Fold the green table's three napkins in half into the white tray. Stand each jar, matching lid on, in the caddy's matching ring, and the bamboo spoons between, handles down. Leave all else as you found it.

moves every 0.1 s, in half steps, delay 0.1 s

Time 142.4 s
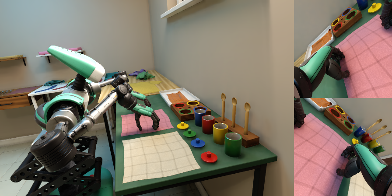C518 R491603440501600500599499515050t515514624i521579625m504580625r488580622l472581609e425573363 L482603489501600499401501484049t515485624i521422626m504421625r487421621l473419610e447565570

Rt502523496i500489498m500493499 Lt501484498i500507499m500505499
R503510499501500498500t503529493i500488498m501491498r500497500l500498500 Lt502478496i500509498m500507499r500503500l500503500
Rt502522495m500493499r500495500l500496500 L504512502t502483497i500505499r500504500l500503500
Rt500506499i500496500m500494500r500494500l500494500 Li500504500m500504500r500504500l500504500
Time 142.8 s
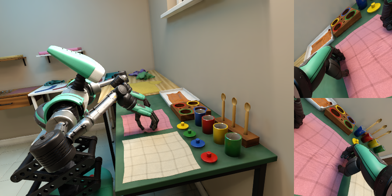C518 R491603440502600501599498515023t516533621i521567624m504575624r488574622l472576609e424573363 L481603488500600499401500484037t514480624i521430624m504425624r487427621l473425610e447565570

R498508499t499494503i500499501r500493500l500493500 Lt501495500r500504500l500504500
R498510499t499491504i500501501m500497501l500494500 Lt500501501m500502501r500504500l500505500
Rt499492503i500502501m500497501r500496500 Lt499504502i500498501r500504500
R498512499t499494502r500497500l500497500 L499512502t499505502m500502501r500504500l500504500
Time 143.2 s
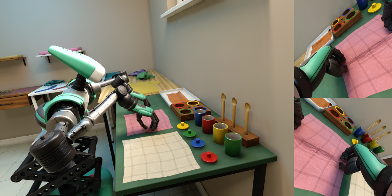C518 R491603440503600501599497516015t516536621i521563624m504571624r488566622l472568609e424573363 L482604489502600499401502484019t516466622i521435624m504429624r487432621l472430610e447565570

Rt499493502 Lt499506502
R496514498i500503501 Lr500501500
Rt499490502i500505501m500499501r499503500l500503500 Lt499508502i500496501m500500501r500497500l500497500
Rt499487502i500507501m500501501r500508500l500508500 Lt499511502i500494501m500498501r500493500l500493500
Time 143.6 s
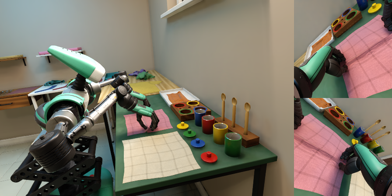C518 R491603440504600501599496515016t516536622i521564624m504571624r488564622l472566609e424573363 L482604489502600499401502484020t516467623i521435624m504430625r487436621l472434610e447565570

R496512498t499486503i500508501m500502501r500509500l500509500 Lt499512502i500493501r500492500l500492500
Rt499485503i500508501 Lt499514502i500493501
Rt499484503i501507501 Lt499515502i500493501m500497501
Rt499482503i501506501m500502501 Lt498516502i500493501
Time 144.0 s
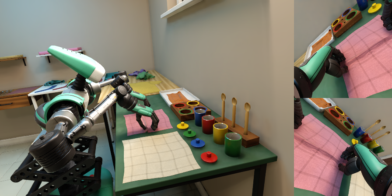C518 R491603440504600501599496515023t516532622i521570625m504571625r488573622l472574609e424573363 L482604489502600499401502484024t516469623i521431625m504429625r487428621l473426610e447565570

Rt499480503 L498512499t498517502i500493501
Rt499478502m500502501 Lt498518502i500493501m500497501
Rt499477502i500504500 Lt498518502m500496501
R496512498i500502500m500500501r500498500l500498500 L497512501t499509502i500499501m500500501r500502500l500501500
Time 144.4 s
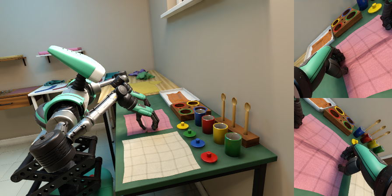C518 R491603440503600501599497515028t516528623i521572625m504572625r488573622l472575609e424573363 L482603489502600499401502484031t515474623i521427625m504429625r487427621l473426610e447565570

Rt499485502m500501501 L497512501t500502501i500502500r500504500l500503500
Rt500502500i500494499m500499499r500495500l501495500 Lt500494499i500506499m500503499r500506500l500506500
Rt501515497i499489498m500496499 Lt501487497i500510498m500505499r500505500
Rt502523493i499485497m500493498 Lt501491498i500507499m500504499
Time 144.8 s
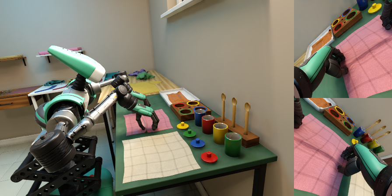C518 R491603440503600501599497515030t516527623i521572625m504572625r488570622l472571609e424573363 L482603489501600499401501484029t515473623i521430625m504429625r487432621l473430610e447565570

Rt502520494i499490498r500498500 L502512501502500501500t500495500i500502500r500502500l500502500
Rt501514496i500493499m500493499r500497500l500497500 Lt500497500i500502500m500503500r500503500l500503500
R498510499t499501501i500498500r500496500l500496500 Lt499501500
R496512498t499493504i500502501m500496501r500496500l500496500 L497512501t499502501i500499501r500503500l500503499
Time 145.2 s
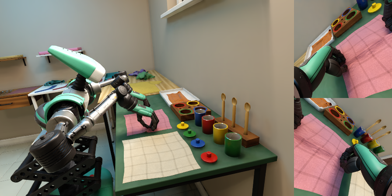C518 R491603440503600501599497516001t517547618i520559623m504568624r488566622l473568609e424573363 L482604489502600500401502484017t516465622i521435624m504432624r487435621l472433610e447565570

Rt499491504r500496500l500496500 Lt499503501
Rt499491503i500503501l500497500 Lt499504501
R496514498t499492502i501503501 L500514500t499504501r500501500l500501500
Rt499493502
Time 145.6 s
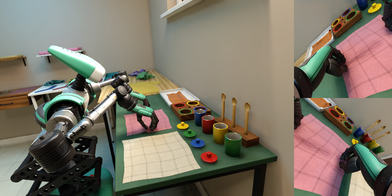C518 R491603440504600501599496516010t516540621i521562624m504568624r488562622l473563609e424573363 L482604489502600500401502484017t516466623i521436625m504433625r487438621l473436609e447565570

Rt499491502i500503501m500498501r500502500l500502500 Lt499505502i500498501m500501501r500498500l500498501
Rt499489503r500504500l500505500 Lm500499501r500497500l500497500
Rt499487503i500504501m500497501r500504500 Lt499500500i500501500m500501500r500501500l500501500
R498514499t499486503i500504501 L497514501t500494499i500505499m500503500r500503500l500503500
Rt499485503i501503501m499496501 L497512501t500495499i500504499
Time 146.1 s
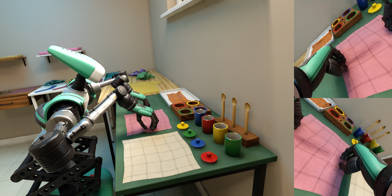C518 R491603440504600501599496516014t516537622i521564625m504568625r488565622l473567609e424573362 L482603489502600500401502484016t516466623i521436625m504433625r487436621l473434609e447565570

R496514500t499492503i500502501m500500501r500498500l500497500 Lt500490497i500507498m500504499
Rt500504499i500496499m500499499r500497500l500496500 Lt501488495i500510497m500506498r500501500l500501500
R495512497t502517494i499489497m500496498r500497500 Lt500492497i500508498m500505499r500501500l500501500
Rt503524490i499484495m500492497r500498500l500498500 L496512498t500498500m500503500
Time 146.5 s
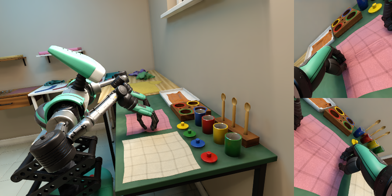C518 R492603440504600501599496515016t516535623i521566625m504567625r488564622l472566609e424573363 L482604489502600500401502484005t516457620i521437625m504436624r487439621l473437609e447565570

Rt502520492i499485495m500494498 Lt499504502i499506499m500500501r500501500l500501500
Rt501508497i500488496r500498500l500498500 Lt499506503i500504500r500502500l500502500
Rt500498502i500492498m500500501r500497500l500498500 L494514499t499507503i500503500
R496512498t498477508i501503502m500504503r500502500l500503500 L496514500t499513504i500498501m500498501r500495500l500495500
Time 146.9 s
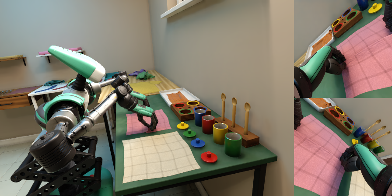C518 R492603440503600501599496515000t517553616i520561624m504560622r488562622l472564609e424573363 L482604489503600500401502484003t516457621i521438625m504438624r487441621l473438609e447565570

R500500500500500500500i501504502 L500500500500500500500
Rl500503500 Li500498500
Rt499490502i500504501 Lt500507501
Rt499491502i500501500
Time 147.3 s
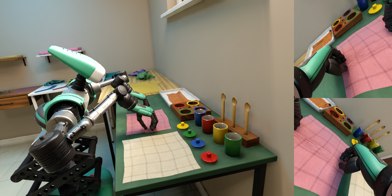C518 R492603440504600501599496515012t516536623i521564626m504563625r488563622l472566609e424573363 L482603489503600499401503484015t515467624i521436626m504437625r487436621l473434609e447565570

R498504499t499490502i499500500 Lt500505501
Rt499490502i500499500 Lt500505501i500501500
Rt499490502
Rt499490502 Lt500505501
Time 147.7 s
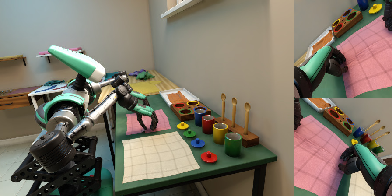C518 R492602440504600501599496515016t516533623i521565626m504564625r488564622l472566609e424573363 L482603489503600500401503484018t515469624i521436625m504436625r487436621l473434609e447565570

hold
Rt499490502
R498506499498500504500 L500504500501500503500t500506501
R498506499497500512500t499490502 L500504500499500511500
R500506500496498518500t499490502 L503504499497500516500
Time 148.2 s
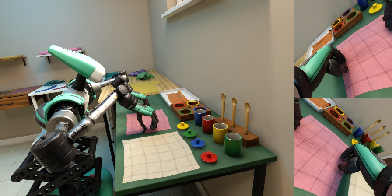C518 R492602440502600501599498515017t515531624i521564626m504564625r488564622l472566609e424573363 L482603489501600500401501484018t515469624i521437625m504436625r487436621l473434609e447565570

R502506501494498522500t499490502 L503506499497502521500
R502506501495500520500t500499500i500501500m500502500r500502500l500502500 L503506499497502519500t500501500i500498500m500498500r500499500l500499500
R506508501496500513500t501505499i500500499 L504508500t500498499i500498500
R508508502t501505498i500502499m500503500r500503500l500503500 L508508502t500499499i500496500m499496500r500497500l500497500
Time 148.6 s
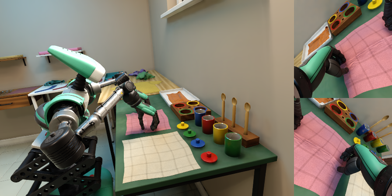C518 R492602440489599499598511515027t514523626i521565626m504565625r488565622l472567609e430573365 L483603489489599498402489484023t515474625i521437625m504436625r487435621l473433609e447566569

R508508502 L511506501i500495501l500498500
R511506501t500499500i500506501m500505501r500503500l500503500 L513504502499500502500t500502500i500492501m499493501r500497500l500497500
R513506502t500498500i500508501m500506501 L514504503i500490502m500493502
R514506503t500497500i500510502m500509502r500503500l500503500 L513506504t500503500i500488502m500491502r500497500l500497500
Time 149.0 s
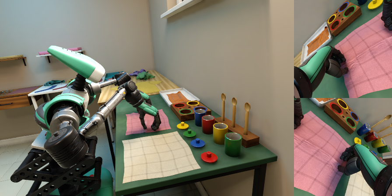C518 R494602440488599498598512516022t515526624i521563624m504564624r488568622l472570609e433573366 L484603489488599498402488485024t515474624i521436624m504434624r487432621l473430609e448567569

R514506503i500511502m500509502 L513508504t500502500i501488502
R514508503t500497500i500513502m500511502r500503500l500503500 L513508504t500503500i501486502m500490502r500497500l500497500
R514510503i500513502m500510502 L516508503i501486502
R514510503t500497500i500515502m500511502r500503500l500503500 L518508504t500503500i500484501m500489501r500497500l500497500
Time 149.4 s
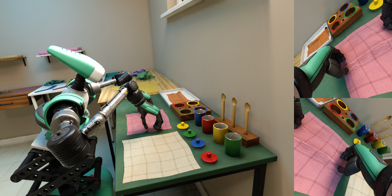C518 R496602440488599498598512516029t515523624i521566624m504569624r488571622l472573609e434573367 L486603489489599498402489485030t515477624i521432625m504430625r487429622l473427609e447567569

R517510502i500516502m499511502 L518510504i500485501m500490501
R517510502i501516501 L516510503i500486501
R513510502i501516501m499510502 Li500487501m500494502
Ri501515501m500508502 L510510503
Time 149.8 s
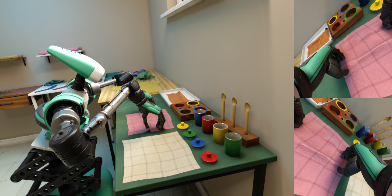C518 R498602441488599498598512516036t515521624i521572625m504574625r488573622l472575609e436573367 L488603490489599498402489485038t515479624i521427625m504425625r487427622l473425609e448567569

Li501488501m500496502
Rm500508502
Rt501506500i500502501m500502501r500497500l500497500 Lm500496502
Rt501511498i500497500m500499500 Lm500496502
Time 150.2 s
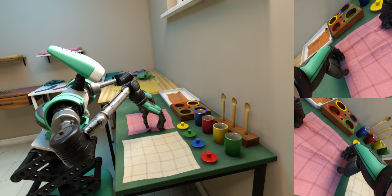C518 R498602441489599498598512516038t515521624i521574625m504575625r488573622l472575609e436573367 L488603490489599498402489485038t515479624i521426625m504426625r487427622l473425609e448567569

Rt501516496i500494499m500497499r500497500 Li501490502m500496502
Rt501513497i500494499m500496500r500497500l501497500 Li501491502m500496502
R500506500499500502500t500504499i500497500m500498500 L504506502
R498498499501500498500t500497502r500497500l500497500 L504500502501498498500
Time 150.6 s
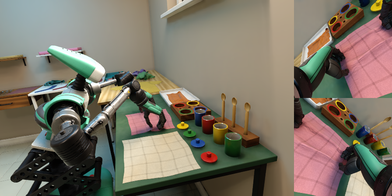C518 R499602441489599498598511516019t516536621i521570624m504571624r488569622l472571609e436573368 L488603490489599498402489485037t515479624i521427626m504427626r487427622l473425609e448567569

R496494498503500495500t499494502l500497500 L501496503503500495500
R493490496503500488500t499495502i500500501m500499501r500498500 L497492501503500490500i500493500m500498501
R488492497503500486500r500498500l500498500 L492492498502500487500i499499500
R484498497503500486500t500489501i500504501m500503501r500506500l500507500 L490496497503500486500i499507499m500503499
